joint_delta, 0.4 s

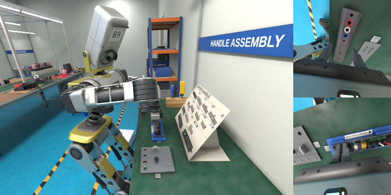R joints 101 3 -113 106 -85 65 -95, 321 44 53, 0 0 -100, -26 97 0, 7. L joints 103 136 -115 134 86 -82 -78, 151 411 43, 5 -23 -97, 97 23 0, 62. Torso joints 336. Base. Camera 466 -655 524, -25 90 -35, 97 25 -4

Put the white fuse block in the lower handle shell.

R499500499500499499505515 B500500500
